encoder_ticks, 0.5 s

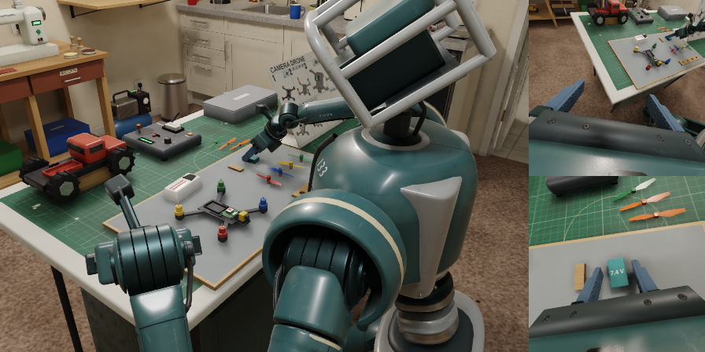R joints 71 79 -87 92 -113 38 29, 547 -486 37, 64 -4 -77, -6 -100 0, 52. L joints -8 57 58 143 -72 90 -2, 303 282 268, 59 -56 -58, -69 -72 -1, 110. Torso joints 326. Base. Camera -73 654 674, 39 -78 -48, -89 -45 1
2860,2941,1059,3095,766,2476,2372,52,1953,2692,2703,3675,1233,3068,2025,110,326,0,0,2048

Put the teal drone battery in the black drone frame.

2858,2941,1058,3094,766,2471,2370,13,1953,2692,2703,3675,1233,3068,2025,110,326,0,0,2048
